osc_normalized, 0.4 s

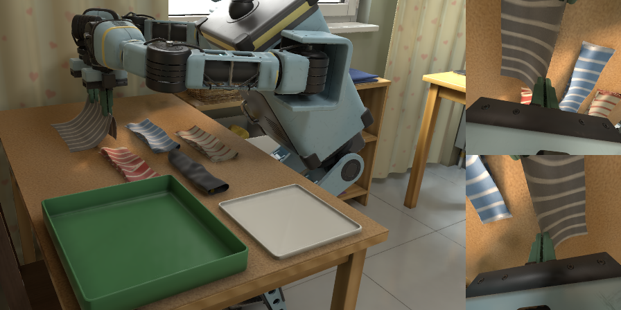R 536 -194 87, 0 1 -100, 99 15 0, 2. L 515 -65 87, 0 1 -100, -99 -16 0, 2. Base. Camera 679 1203 506, -37 -84 -40, -92 38 5

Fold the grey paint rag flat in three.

[-0.093, -0.014, -0.001, 0.000, 0.000, 0.000, 1.00, -0.095, -0.016, -0.003, 0.000, 0.000, 0.000, 0.90, 0.000, 0.000, 0.000]
